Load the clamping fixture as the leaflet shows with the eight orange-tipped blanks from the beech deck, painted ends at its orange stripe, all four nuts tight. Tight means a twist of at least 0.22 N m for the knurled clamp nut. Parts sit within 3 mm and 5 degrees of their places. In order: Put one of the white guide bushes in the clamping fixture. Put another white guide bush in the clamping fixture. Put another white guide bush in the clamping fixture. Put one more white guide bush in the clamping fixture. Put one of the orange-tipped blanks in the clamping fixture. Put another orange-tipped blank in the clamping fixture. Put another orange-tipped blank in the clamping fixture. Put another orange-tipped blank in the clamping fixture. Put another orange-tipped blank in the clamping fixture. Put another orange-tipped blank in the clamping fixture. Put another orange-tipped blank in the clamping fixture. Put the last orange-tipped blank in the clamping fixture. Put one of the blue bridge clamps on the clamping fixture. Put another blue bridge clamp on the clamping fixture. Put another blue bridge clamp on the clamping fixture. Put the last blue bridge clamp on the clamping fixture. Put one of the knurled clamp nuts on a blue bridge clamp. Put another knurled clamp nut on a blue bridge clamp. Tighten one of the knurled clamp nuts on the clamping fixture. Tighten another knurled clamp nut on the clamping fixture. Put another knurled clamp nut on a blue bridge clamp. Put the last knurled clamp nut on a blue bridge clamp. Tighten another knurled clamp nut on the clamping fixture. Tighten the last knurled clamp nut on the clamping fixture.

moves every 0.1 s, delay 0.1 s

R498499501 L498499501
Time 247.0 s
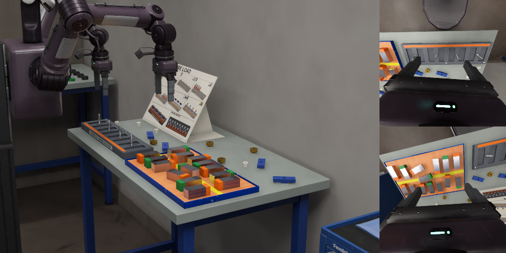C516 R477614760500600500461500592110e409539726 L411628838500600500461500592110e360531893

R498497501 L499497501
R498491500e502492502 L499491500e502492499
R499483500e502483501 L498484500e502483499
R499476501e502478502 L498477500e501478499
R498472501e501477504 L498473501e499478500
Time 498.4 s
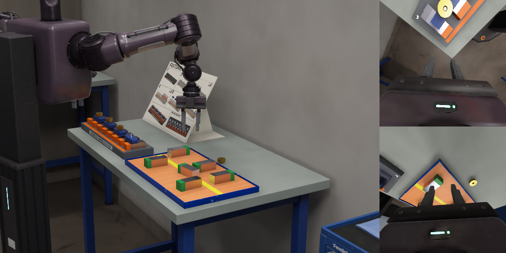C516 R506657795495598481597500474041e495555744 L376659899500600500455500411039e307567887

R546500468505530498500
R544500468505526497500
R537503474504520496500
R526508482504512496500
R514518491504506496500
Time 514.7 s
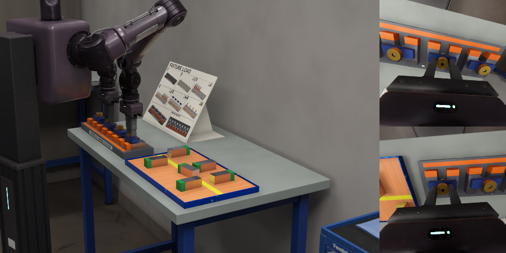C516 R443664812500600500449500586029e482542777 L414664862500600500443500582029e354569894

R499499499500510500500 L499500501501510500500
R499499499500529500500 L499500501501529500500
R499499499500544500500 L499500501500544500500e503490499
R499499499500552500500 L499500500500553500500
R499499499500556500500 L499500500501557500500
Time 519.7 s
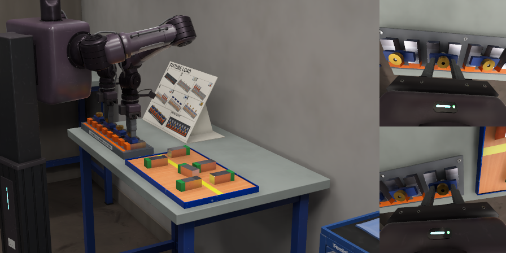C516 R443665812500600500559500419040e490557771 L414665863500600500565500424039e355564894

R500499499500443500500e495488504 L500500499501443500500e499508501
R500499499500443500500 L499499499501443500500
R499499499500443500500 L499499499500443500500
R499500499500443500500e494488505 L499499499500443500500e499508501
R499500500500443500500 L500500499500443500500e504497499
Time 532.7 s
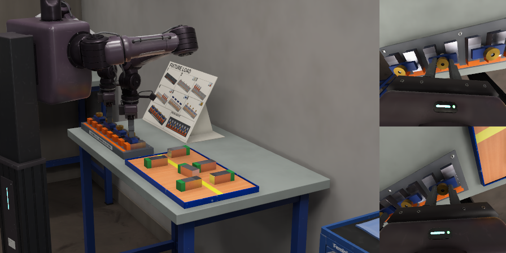C516 R443665812500600500502500400027e493567767 L415665862500600500510500400029e360553890

R500500498500558500500e500497499 L497499500500557500500e500502500
R500500498500558500500 L497499500501557501500
R500500498500557500500e501504498 L497499500501557501500e501502501
R500500498500557500500e500496500 L497499501501557500500
R500500498500555500500e500495500 L497499501501555500500
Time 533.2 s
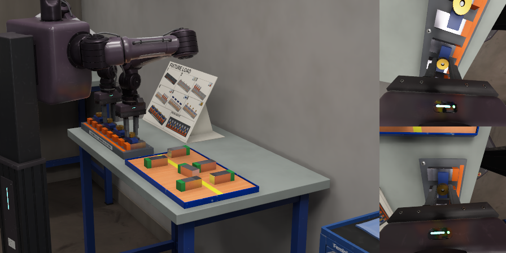C516 R443665812500600500407500462027e493568767 L415665862500600499411500454029e360553890

R500500498500550500500 L498499501501550500500e505494497
R500500498500536500500 L498499501501536500500
R500500498500517500500 L498499501501517500500
hold
hold
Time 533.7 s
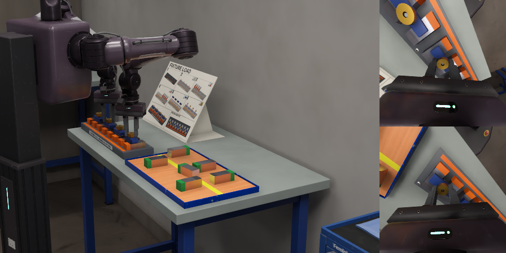C516 R443665812500600500403500526027e493569766 L415665862500600499402500518029e361551889

R500500498500499500512 L498499501501499500510
hold
hold
hold
hold
hold
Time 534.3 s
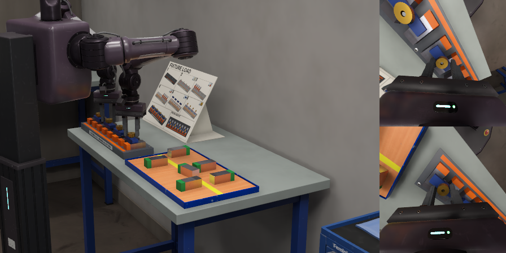C516 R443665811500600500403500526039e493569766 L414665863500600500402500517039e361551889

R499499500500497500500 L500499499500497500500
R499499500500481500500 L499499499500481500500
R499499500500462500500 L499500499500462500500
R499499499500451500500e499490502 L500500499500451500500
R499499499500445500500 L499499499500446500500
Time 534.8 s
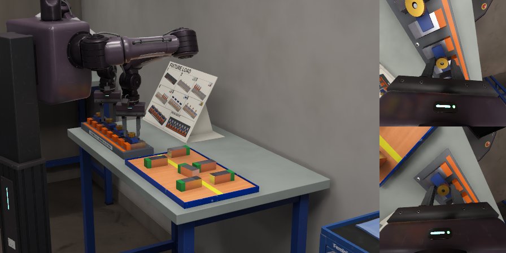C516 R443665812500600500401500487039e493567767 L414665862500600500402500478039e360554891

R499499499500443500500e498489503 L499499500501443500500
R499500499500443500500 L499500499500443500500e497510503
R500500499500443500500 L500500499500443500500
R500499499500443500500 L500499500501443500500
R499499499501443500500e496489504 L499499499500442500500
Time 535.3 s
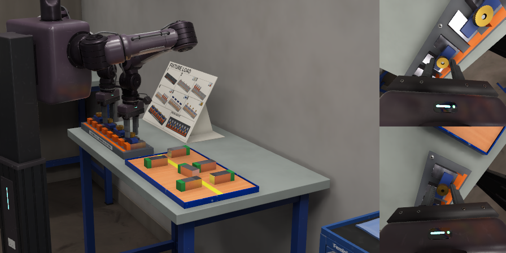C516 R443665811500600500465500406039e492561769 L414665863500600500473500404039e357561893

R499499499501443500500 L500499499500443499500
R499499499500443499500 L499500499501443500500e498509502
R499500499500442499500 L499500499500443500500
R500500499500443500500e495488504 L500499499500443500500
R500499499500443500500 L500499499500443500500
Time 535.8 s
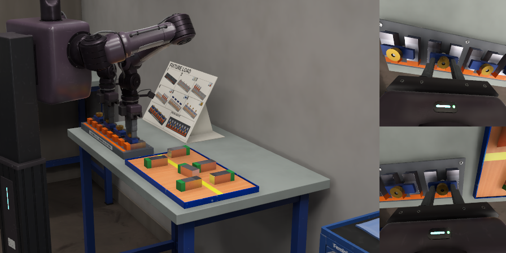C516 R443665811500600500567500426039e489555771 L414665863500600500573500432039e355566894

R499499500500443500500 L499499499500443500500e498508501
R499499500500443500500 L499499499500443500500
R500499499500443500500e498496501 L499500499500443500500e501506500
R500500499500443500500 L500500499500443500500e503499499
R500500499500443500500e499498501 L500499499500443500500e503498500
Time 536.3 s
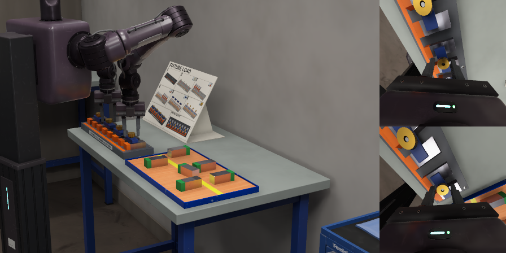C516 R443665811500600500597500526039e487550773 L414665863500600500594500533039e354569894

R500499499500443500500e502503499 L500499498500443500500
R499499499500443500500 L499500499500443500500e503499499
R499500499500443500500e500500500 L499500499500443500500
R500500499500443500500e501502499 L500499499500443500500e501503500
R500500499500444500500 L499499499500443500500e503498499
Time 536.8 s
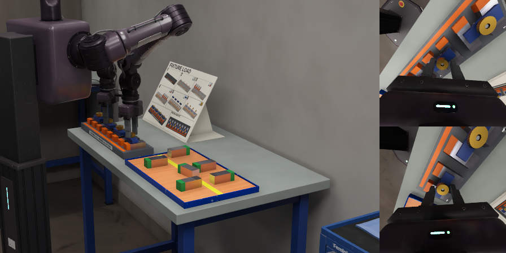C516 R443665811500600500522500598039e487550773 L414665863500600500514500599039e354570894

R500499499500448500500 L499499499500448500500e503496499
R499499499500455500500 L500499499500455500500
R499499499500473500500 L499499499500473500500
hold
R499500499500499500500 L499500499500499500500
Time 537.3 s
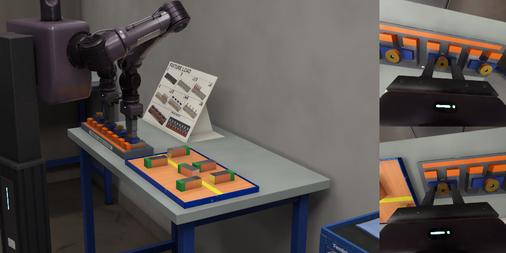C516 R443665812500600500449500586039e485546775 L414665863500600500442500582039e354570894

hold
hold
hold
R500499499500500500478 L500499499500500500478
hold
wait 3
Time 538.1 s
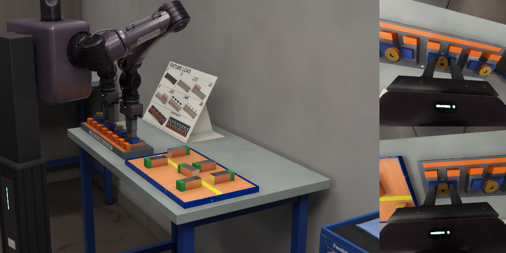C516 R443665812500600500449500586028e485546775 L415665862500600500442500582030e354570894

hold
R500500498500510500500 L498499500500510500500
R500500498500528500500 L498499500500528500500
R500500498500542500500 L498500500501543500500e503493499
R500500498500551500500 L498500500501551500500
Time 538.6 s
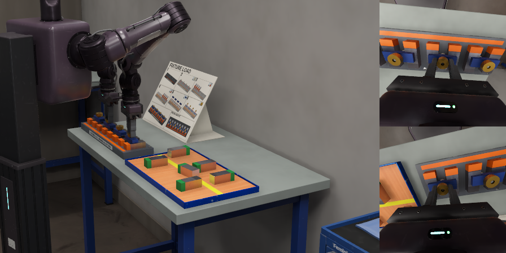C516 R443665812500600500475500597027e486549774 L415665862500600500467500595029e354568894

R500500498500554500500 L498500500501554500500e505490498
R500500498500555500500 L498500500501555500500
R500500499500556500500 L498500500501555500500
R500500499500555500500e505511497 L498500500501555500500e506489497
R500500499500555500500 L498500500501555500500
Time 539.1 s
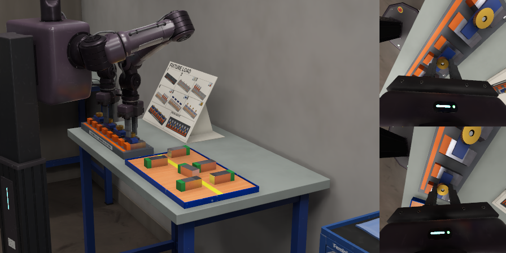C516 R443665812500600500570500571027e490556771 L415665862501600499564500577029e356563893

R500500499500555500500 L498500500501555500500
R500500499500555500500 L498500500501556500500
R500500499500555500500e503510496 L498500500501556500500e508488496
R500500499500555500500 L498500499501556500500
R500500499500555500500 L498500499501555500500
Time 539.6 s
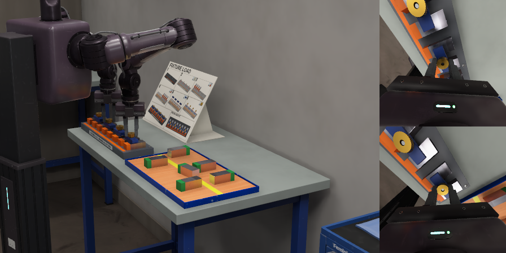C516 R443665811500600500597500475027e492562769 L415665862500600500599500484029e359557892

R500500499500555500500e503510495 L498500499500555500500e506489496
R500500499501555500500 L498500500500556500500
R500500499501555500500 L498500500500556500500e502499499
R501500499500555500500 L498500500500555500500
R501500499500555500500e502508495 L498500500500555500500e500502501
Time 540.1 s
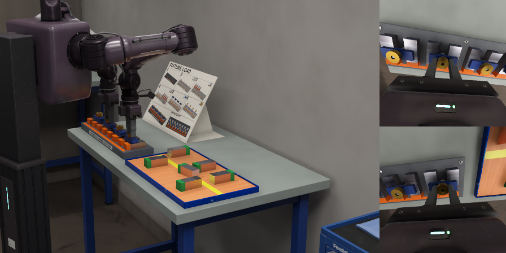C516 R443665812500600500528500404027e493567767 L415665862500600500536500407029e360554890

R501500499500555500500 L498500500500556500500
R501500498500556500500e500498499 L498500500500556500500e500500500
R501500498500556500500e500496500 L499500500501556500500e500503501
R500500498500554500500 L500499499500553500500
R500500498500550500500e501505499 L499499499500548500500e501499499
